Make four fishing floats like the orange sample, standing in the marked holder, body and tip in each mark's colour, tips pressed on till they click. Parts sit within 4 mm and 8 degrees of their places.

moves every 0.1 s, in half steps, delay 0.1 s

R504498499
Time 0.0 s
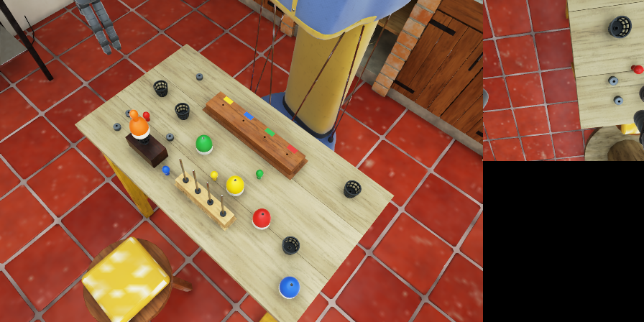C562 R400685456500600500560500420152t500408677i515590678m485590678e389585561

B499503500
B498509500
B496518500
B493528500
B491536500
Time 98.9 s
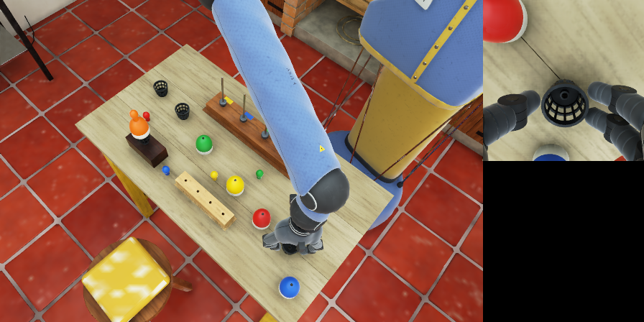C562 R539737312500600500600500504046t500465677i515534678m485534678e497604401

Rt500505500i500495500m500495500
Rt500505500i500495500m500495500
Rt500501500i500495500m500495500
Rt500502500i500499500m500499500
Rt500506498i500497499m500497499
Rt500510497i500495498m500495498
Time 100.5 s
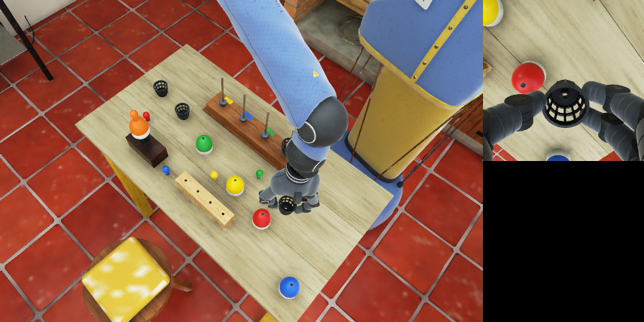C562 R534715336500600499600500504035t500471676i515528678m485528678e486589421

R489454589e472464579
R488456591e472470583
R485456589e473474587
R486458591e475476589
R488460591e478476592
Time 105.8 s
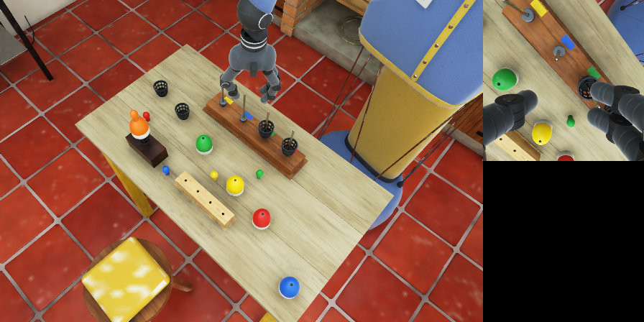C562 R508692404501600500600499504054t500461677i515537678m485537678e473569497

R410528534
R414536533
R414546533e493540548
R416550531e494536541
R418556531e495536531
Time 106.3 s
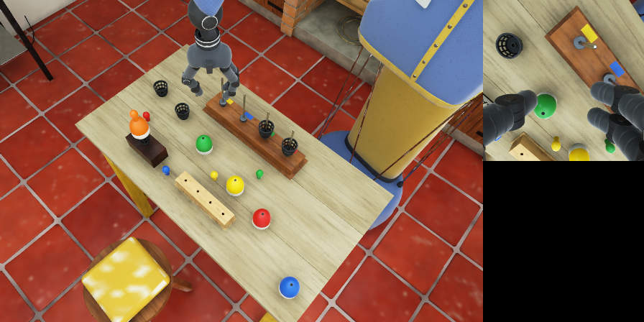C562 R482702414501600500600499504054t500461677i515537678m485537678e472578513

R424560530
R427566527
R435566524
R450562520e493534505
R468556513e493534505
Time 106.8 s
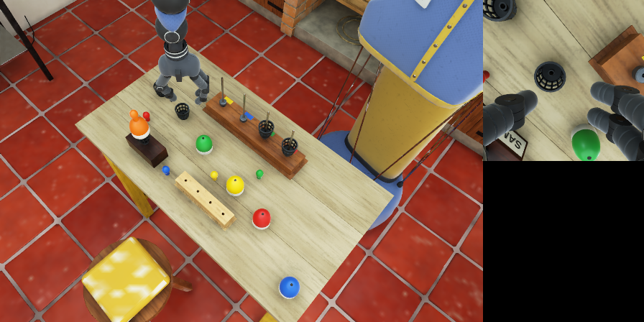C562 R462720422501600501600499504054t500461677i515537678m485537678e470589519

R483540507e493536505
R494528503e495532505
R500512500e497520505
hold
hold
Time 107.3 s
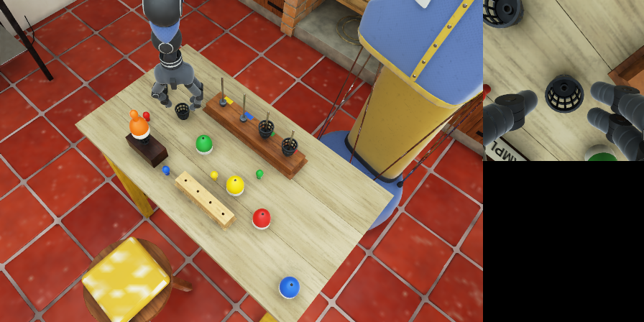C562 R458729423501600501600499504054t500461677i515537678m485537678e469596520

hold
R504510497
R504524497
R504530497
R504528499
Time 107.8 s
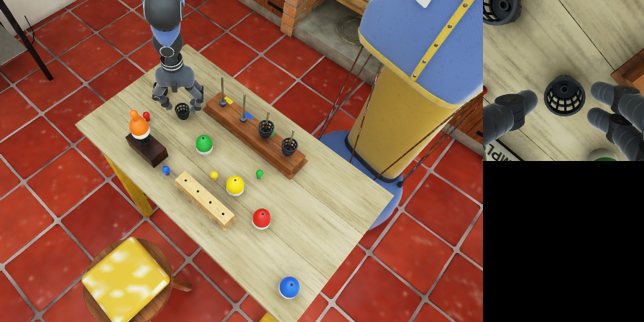C562 R458733423500600501600500504054t500461677i515537678m485537678e468597519

R502518500
R502510500
R502504500
hold
hold
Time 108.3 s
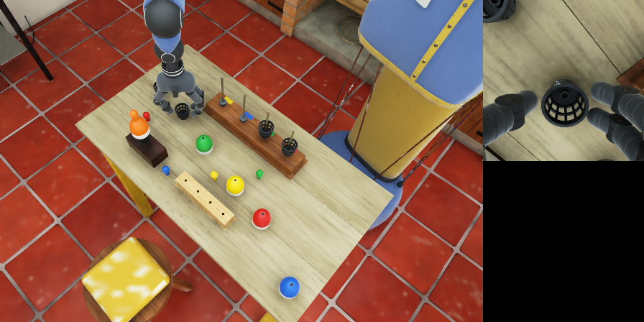C562 R458737423500600501600500504054t500461677i515537678m485537678e467600518

Rt500504500i500496500m500496500
Rt500505500i500495500m500495500
Rt500505500i500495500m500495500
Rt500505500i500495500m500495500
Rt500505500i500495500m500495500
Rt500505500i500495500m500495500
Rt500501500i500499500m500495500
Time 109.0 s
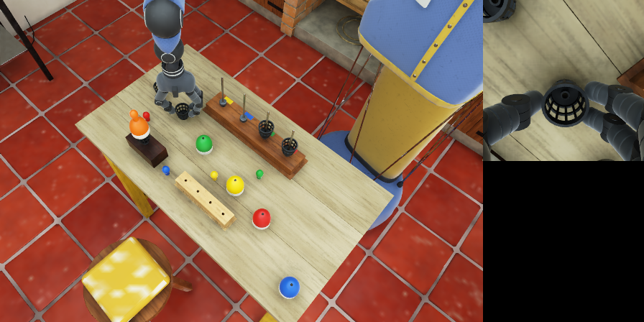C562 R458737423500600501600500504039t500468677i515531678m485530678e467600518

Rt500502499i500498499m500499499
Rt500506498i500495499m500497499
Rt500511497i500493498m500494498
R504494499t500511497i500492498m500493498
R504472499
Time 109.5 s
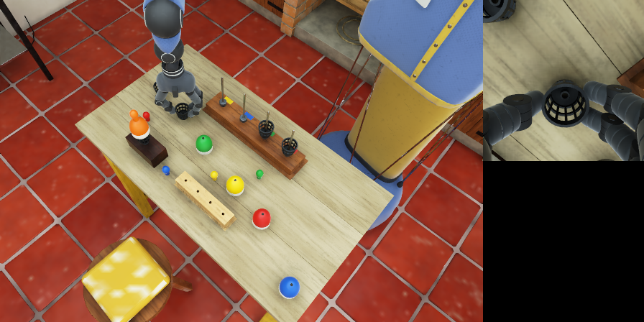C562 R458737423500600501600500504037t500470676i515530678m485529678e467600518

R504446499i500491498m500493498e506476515
R512420502e511462519
R523400503e514456524
R533394503e516452524
R545400505e516456524
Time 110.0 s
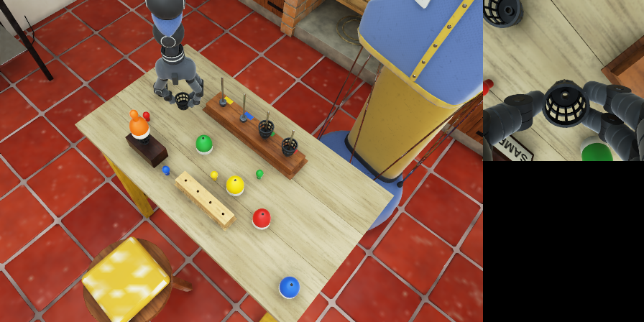C562 R460721423500600500600500504036t500470676i515529678m485528678e470592522

R560406507e516462524
R570416510e516466524
R578426510e515468518
R583440512e512474514
R576458511e508484513
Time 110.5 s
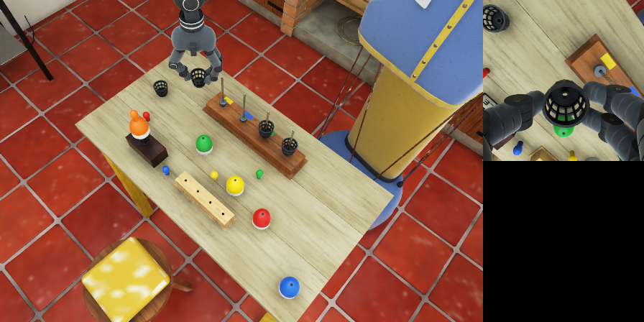C562 R476697425499600500600501504036t500470676i515529678m485528678e475581529

R564478508e505490505
R545494505e501500504
R529502502
R514502502
hold
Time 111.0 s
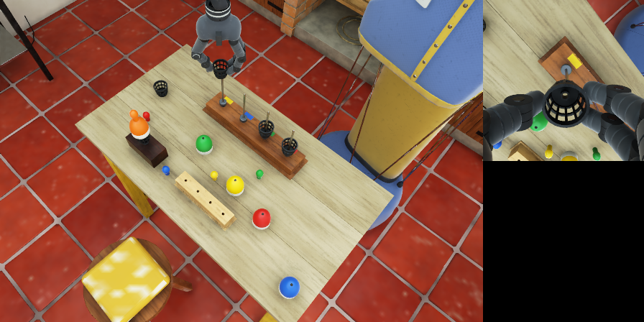C562 R490692428500600500600500504036t500470676i515529678m485528678e476578530

R504498499
hold
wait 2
R504502499
R504506499
R502508498
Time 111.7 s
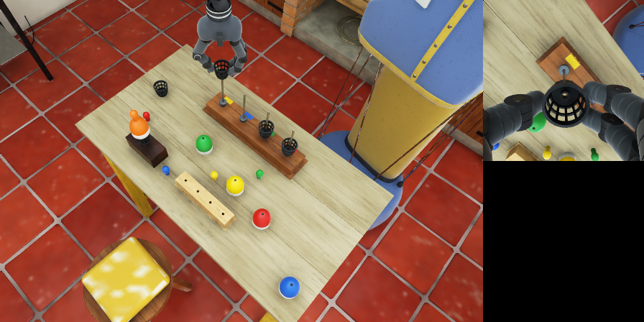C562 R491693428500600501600500504036t500470676i515529678m485528678e476578530

R502510498
R504512499
R504514499
R504526501
R504540501e492524499
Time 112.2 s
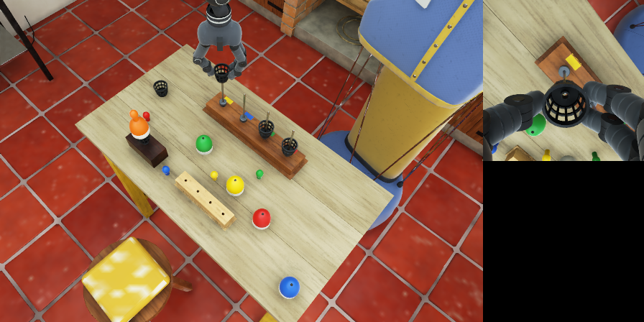C562 R491697428500600501600500504036t500470676i515529678m485528678e475580529

R502558500e489530496
R502570500e487538492
R504566499e487540496
R504556499e490536498
R504546501e492530501
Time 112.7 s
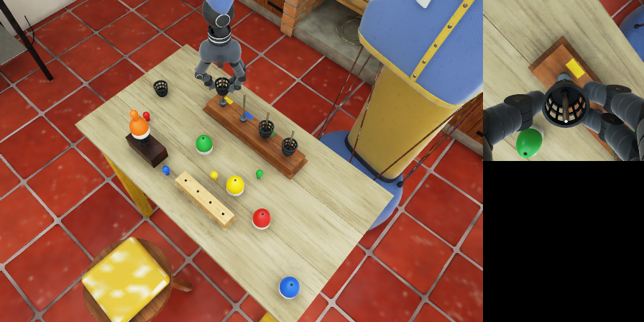C562 R491713428501600501600499504036t500470676i515529678m485528678e472588525

R502534500e494524501
R504524499e496518503
R504516499t500507498i500493498m500495499
R502506500t500502500i500498500m500498500
Rt500499500i500501500m500501500
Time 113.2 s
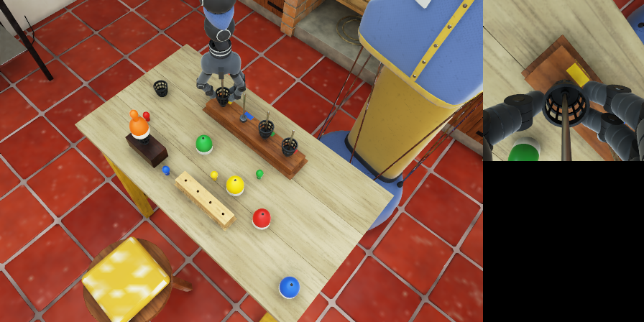C562 R491723428500600501600500504036t500470676i515529678m485528678e470593523

Rt500498500i500502500m500502500
Rt500497500i500503500m500503500
Rt500496500i500504500m500504500
Rt500495500i500504500m500505500
Rm500504500
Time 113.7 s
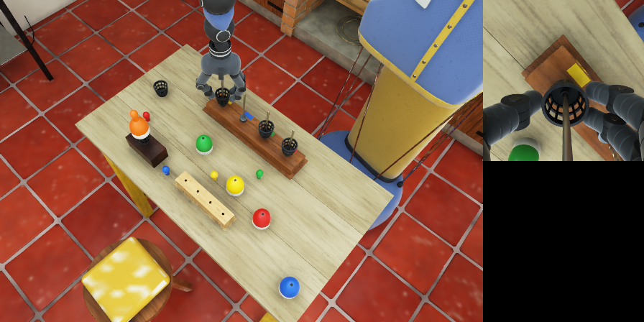C562 R491723428500600501600500504043t500466677i515533678m485532678e470593523

hold
hold
Rm500501500
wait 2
R504470499
R504438499
R504412501e516460526
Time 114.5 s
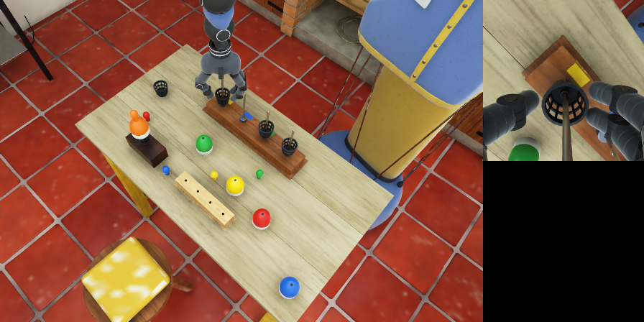C562 R491721428500600501600500504051t500463677i515536678m485536678e470592524

R502400502t500498500i500502500m500502500e520450525
R491398505e521456531
R473408510t500499500m500501500e520470537
R442440519e516488540
R417480527e510510539
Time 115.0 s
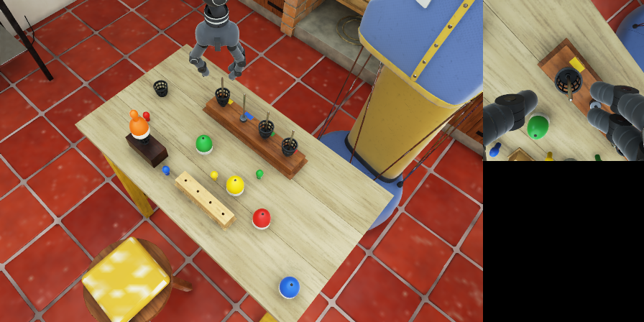C562 R488696429500600500600500504054t500461677i515537678m485537678e476581532

R408514530e505522534
R412536532e502528524
R417548529
R421554526
R423562528
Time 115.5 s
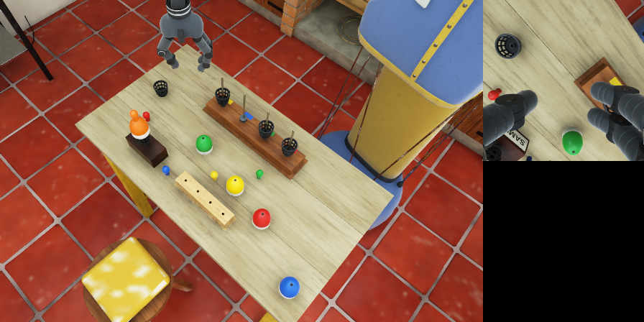C562 R464700437501600500600499505054t500461677i515537678m485537678e477586540

R427566527e493536505
R433568524e491532497
R440568519e491532495
R452562517e493528497
R465550511
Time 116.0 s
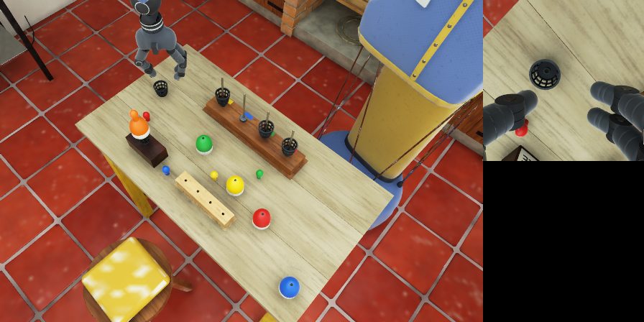C562 R444719444502600501600498504054t500461677i515537678m485537678e475594540

R481538507
R492524503
R500510500
hold
hold
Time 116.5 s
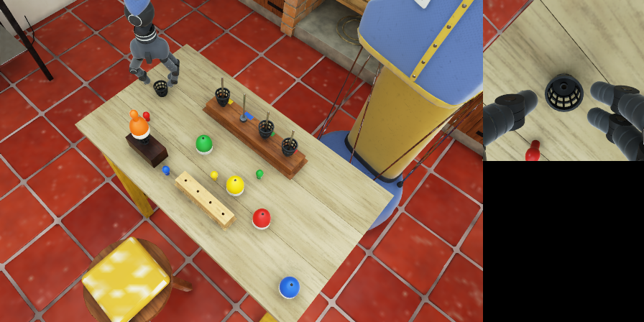C562 R438729447501600501600499504054t500461677i515537678m485537678e474598538

R502496500
R502500500
R502510500e496522503
R502522498e494538503
R502528498
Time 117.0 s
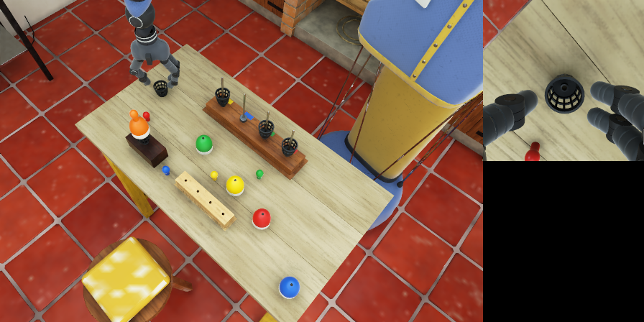C562 R438731446500600501600500504054t500461677i515537678m485537678e473600539

R502526500
R504518499
R504510499
R504504499
hold
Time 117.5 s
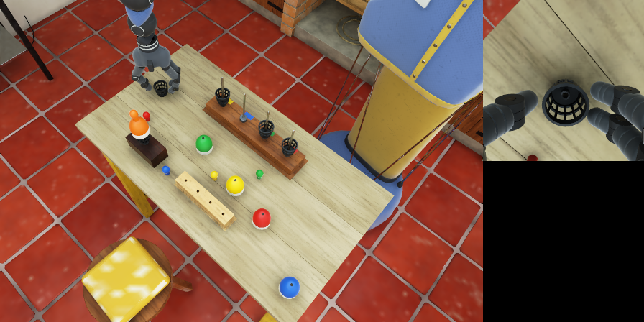C562 R438737446500600501600500504054t500461677i515537678m485537678e473605538

hold
Rt500504500i500495500m500496500
Rt500505500i500494500m500495500
Rt500505500i500494500m500495500
Rt500505500i500494500m500495500
Rt500505500i500494500m500495500
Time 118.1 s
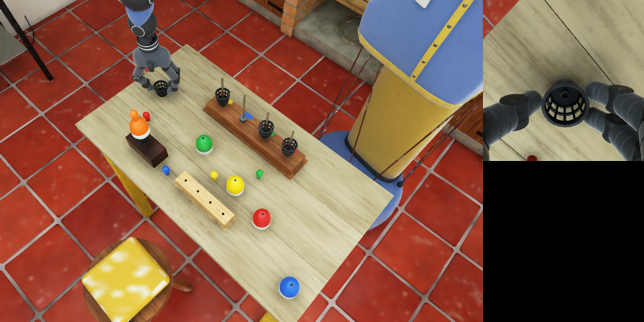C562 R438737446500600501600500504043t500466677i515531678m485532678e472605538

Rt500505500i500494500m500495500
Rt500500499i500499500m500495500
Rt500504499i500497499m500498500
Rt500509498i500494498m500496499
Rt500512497i500492497m500494498
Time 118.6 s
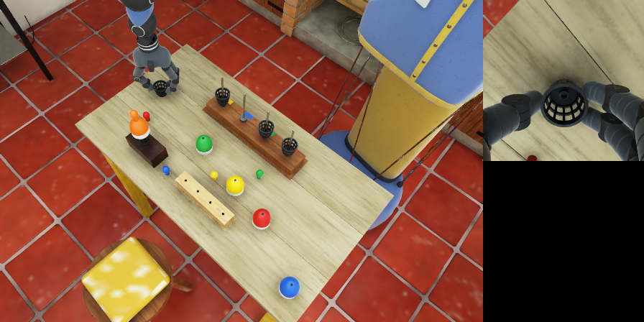C562 R438737446500600501600500504038t500468677i515528679m485529679e472605538

R502492500
R504472499t500511497i500491498m500492498
R508446497i500491498
R521422491
R534404485e510464513
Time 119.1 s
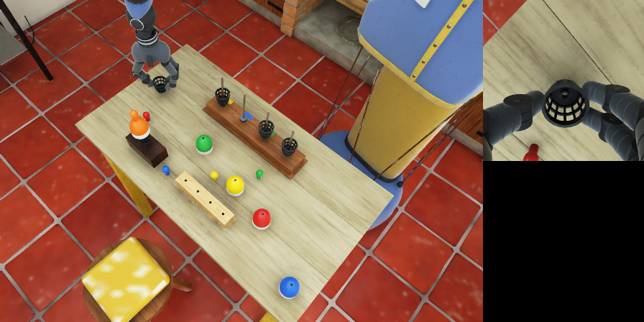C562 R439730446500600500600500504036t500470677i515528678m485529678e473603539

R551406478e509460507
R564414470
R575424462
R581436461e499468482
R587442458e502446471
